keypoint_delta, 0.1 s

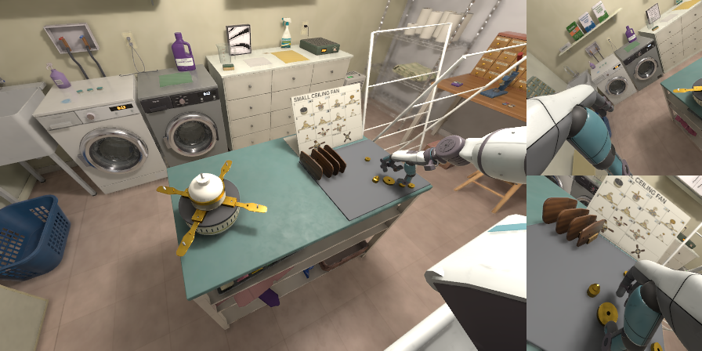R 576 643 616, 1 100 0, -43 0 90, 34, tips 23 21 138, 23 95 140, 8 54 93. L -592 127 59, 0 100 0, 42 0 -91, 119, tips 21 14 152, 30 -130 154, 6 -130 154. Base. Head -25 46. Camera 685, 0 72 69, 100 0 0

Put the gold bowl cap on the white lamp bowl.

R500503499502499496498499504t500500500i500499499m500500500 B500500500 E500500
